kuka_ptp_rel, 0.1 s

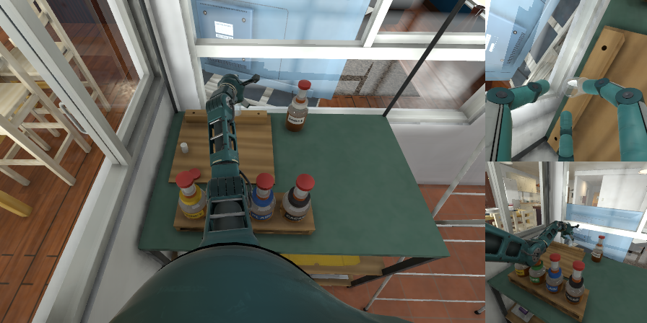R joints 2 43 61 -35 -28 -146, 795 -81 153, 62 -20 -76, -72 23 -65, 52, tips 0 -34 153, 30 17 152, -30 17 153. Torso joints 625. Base. Head -8 55. Camera 102 -10 729, 57 -8 -82, -14 -99 0

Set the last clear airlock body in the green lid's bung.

PTP_REL {A1 0.01, A2 0.06, A3 -0.15, A4 -0.08, A5 0.07, A6 0.09}
GRIP(51.8)
